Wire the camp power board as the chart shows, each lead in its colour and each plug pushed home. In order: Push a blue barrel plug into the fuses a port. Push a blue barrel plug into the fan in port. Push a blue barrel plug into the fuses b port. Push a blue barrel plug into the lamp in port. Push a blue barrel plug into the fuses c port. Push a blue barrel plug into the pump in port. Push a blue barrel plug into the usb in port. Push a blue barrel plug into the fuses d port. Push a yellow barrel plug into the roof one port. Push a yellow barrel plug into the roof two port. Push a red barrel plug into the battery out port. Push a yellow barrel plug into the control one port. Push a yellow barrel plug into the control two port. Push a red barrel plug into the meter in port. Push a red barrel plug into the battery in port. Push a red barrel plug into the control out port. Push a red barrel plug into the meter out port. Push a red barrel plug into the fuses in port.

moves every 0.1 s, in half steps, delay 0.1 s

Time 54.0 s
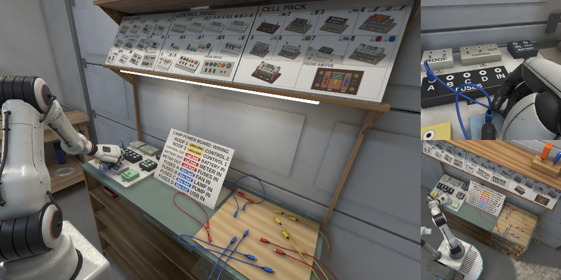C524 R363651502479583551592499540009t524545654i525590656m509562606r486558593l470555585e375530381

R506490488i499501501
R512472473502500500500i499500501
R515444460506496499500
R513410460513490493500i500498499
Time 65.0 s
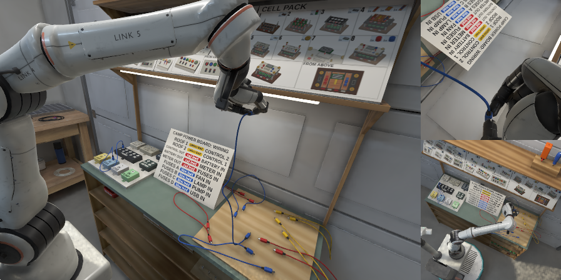C524 R534529386578551537444530577000t523551654i526578657m509564588r486561579l469560572e407517336

R426438562503500503500m500500501
R415454567504498509500t502508497i501492496
R409466566505498513500t502509496i501490495
R406480563504498516500t502511495i502489494
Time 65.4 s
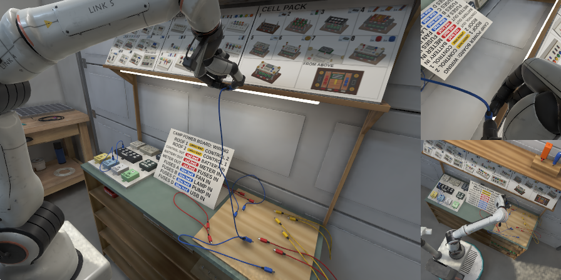C524 R517516399576553538443526578000t524551655i526578657m509564589r486561579l469560572e400516337

R404490563504496518500t502513494i502488493
R403502561505496519500t503514493i503486492
R403514559505496523500t503516493i503485491
R402526556506496527500t503516492i503484490
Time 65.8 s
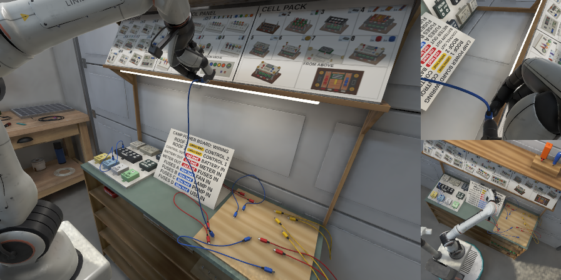C524 R495516413568562539440516578000t524551654i526578657m509564589r486561579l469560572e390516335

R405536553504496528500
R417540550502496528500
R430538543502496526500
R460526524502498516500
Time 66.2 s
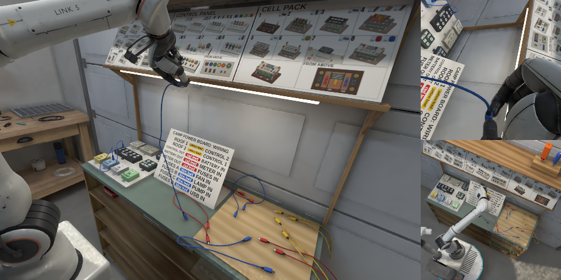C524 R475523424555573541437503578000t523551654i526578657m509564589r486561579l469560572e382517331

R487510507
hold
Rt502512494i502488493m500501499
R502500500500498502500t501508497i501492496
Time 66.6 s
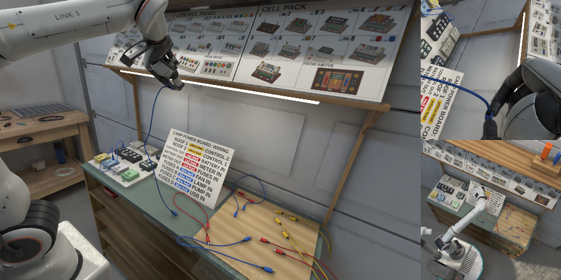C524 R471526426551575542437500578000t523551654i526578657m509564589r486561579l469560572e381517329

hold
hold
R469520517500500510500t502508497
R437542537499500523500
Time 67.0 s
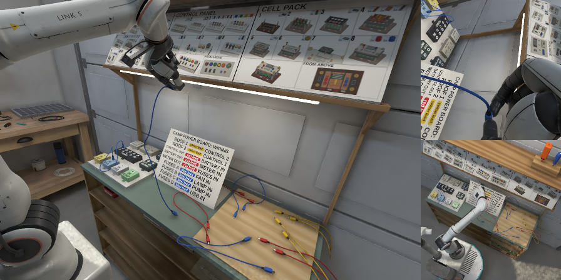C524 R471526427550576542436499577000t523551655i526578658m509565588r486561579l469560572e381517330

R421554547498498527500t502510496i502490495m500499501
R419556548499498529500t502511495i502489494
R416560546497498530500t502513494i503488493
R415562548495498530500t502514493i503486492
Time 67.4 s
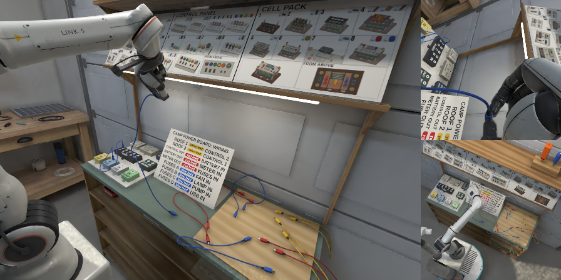C524 R452539437534585541438488577000t523551655i526578657m509564589r486561579l469560572e380517326

R417562550493496530500t503516493i503485491
R419562550493496530500t503516493i502484491
R421562551491498531500
R420562551488498529500
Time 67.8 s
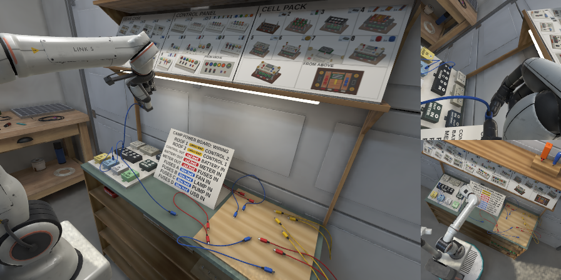C524 R433553447514593534440480577000t523551655i526579658m509564589r486561579l469560572e382517325

R422564555488498527500
R421566559488498527500
R423566559485498526500
R423566559483500524500
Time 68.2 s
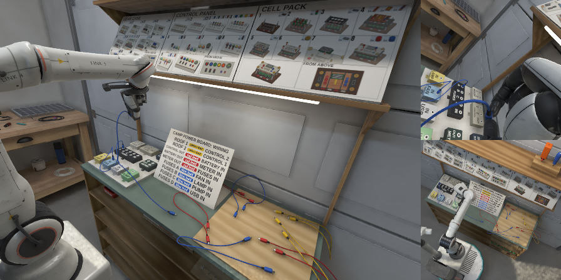C524 R415567459495597523443478579000t523551655i526579658m509564589r486561579l469560572e389516330

R422564561485502522500
R422564561485502522500
R424566561484502520500
R425566565484504518500
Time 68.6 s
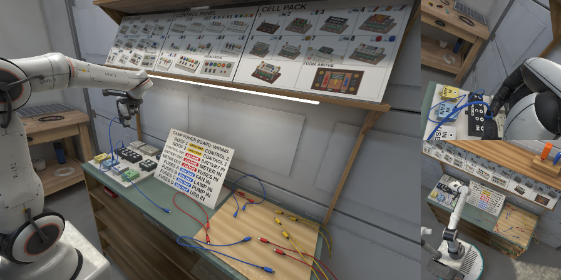C524 R397581472480597509447481583000t523551655i526579658m509564589r486561579l469560572e395516343

R427564568485506516500
R432564571487508515500
R439564576487510515500
R449560582489512513500
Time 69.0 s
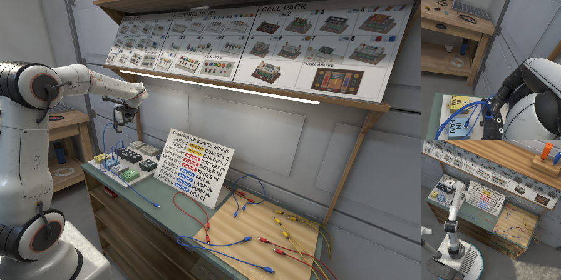C524 R381596486469595497452488587000t523551655i526579658m509564589r486561579l469560572e398520361

R461556589493514512500
R473552597494518512500
R492544598498520509500
R507538601500522508500
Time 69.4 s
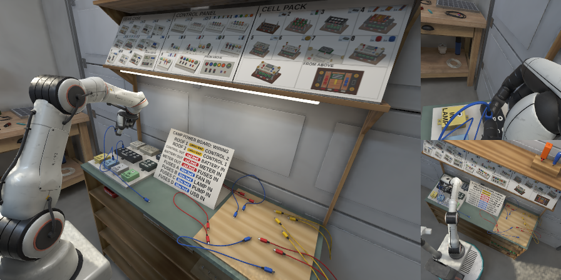C524 R372608506461592492463492592000t523551655i526579658m509564589r486561579l469560572e399528381

R517540601502526510500
R523548599502526510500
R525562589500526510500
R521576575498524509500
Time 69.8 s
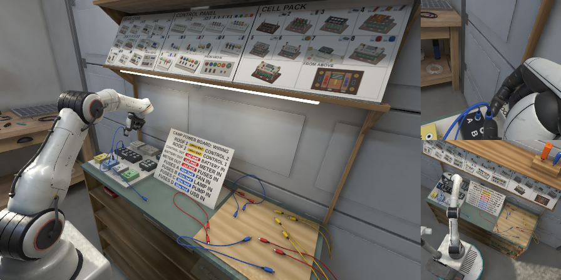C524 R375618529454589497479492597000t523551655i526579658m509564589r486561579l469560572e401541397

R514586552496518507500
R510588533495512505500
R506578515495506503500
R503558503496504501500
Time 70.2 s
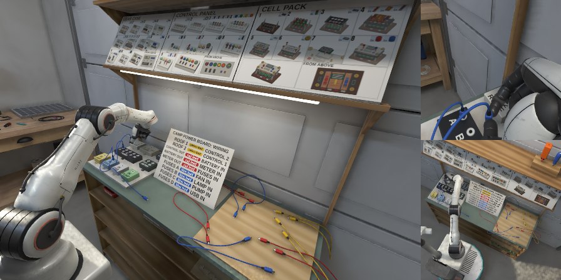C524 R377637539449586496489498599000t523551655i526579658m509564589r486561579l469560572e403556409

R502530500
hold
Rt503512495i502487493
R499498496t503507497i502492496m500501499
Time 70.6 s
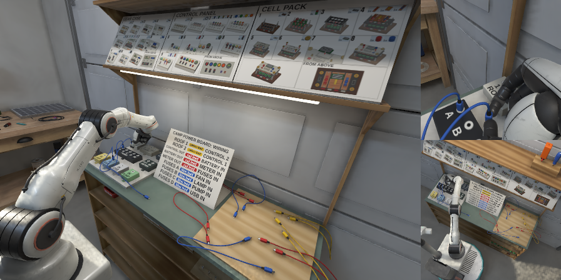C524 R378643540449586496490499600000t523551655i526579658m509564589r486561579l469560572e404560412

hold
R497498497
R485498495501500506500i501491495
R468500493500498510500
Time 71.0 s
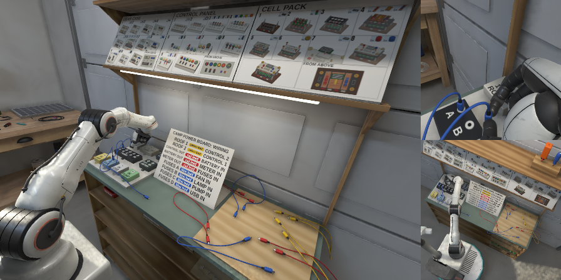C524 R377643539448586496491498600000t524551655i527579658m509565588r486561579l469560572e404559411

R461506493501498512500
R465512492501500512500
R480516492498502509500t502509496m500499501
R491514496497502507500
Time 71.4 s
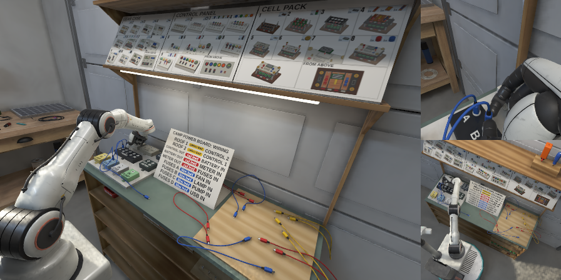C524 R369645538441581496490498599000t524551655i526578658m509565588r486561579l469560572e402560412

R497514497
R501514498500500502500
R501512498
R499510496
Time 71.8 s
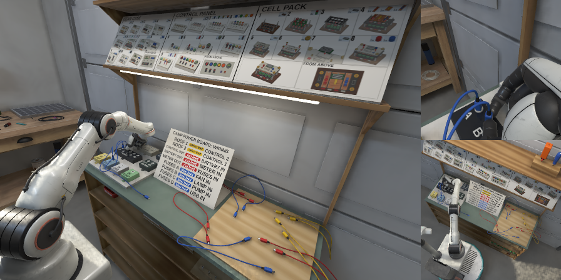C524 R368648538440580496491498600000t524551654i526578657m509564589r486561579l469560572e402562413

Rt502510496i502490495
Rt501512495i502489494
R497506497t502513495i503487493
Rt502515494i503485492
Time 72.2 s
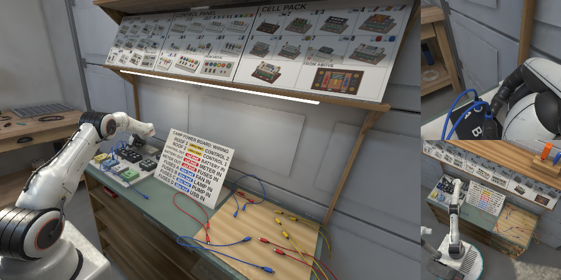C524 R368649538440580496491498600000t524551654i526578657m509564589r486561579l469560572e402562413

Rt503517492i503483490
R497514497
R497522497
R499524494
